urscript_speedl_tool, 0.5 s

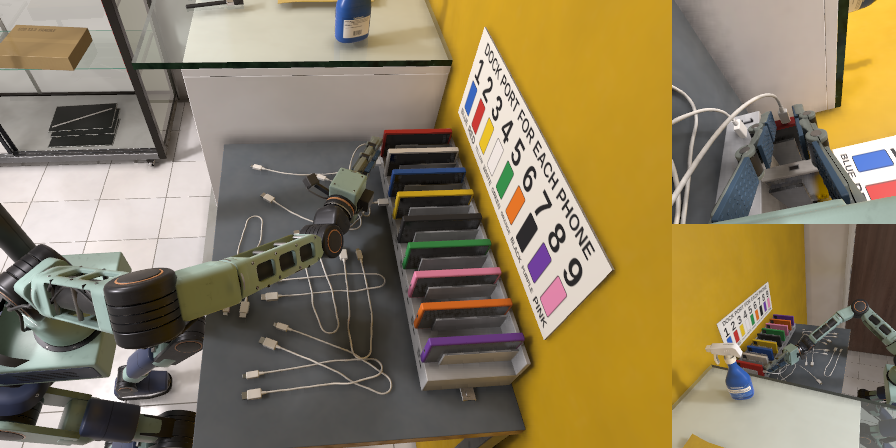R 113 712 765, 41 0 91, 0 -100 0, 25. Base. Camera 802, 3 79 61, 100 -4 0

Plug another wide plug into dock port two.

speedl(in_tool([0.001, 0.002, -0.030, 0.03, 0.03, -0.02]), a=5)
rq_move(209)
set_base([0.000, 0.000, 0.000])
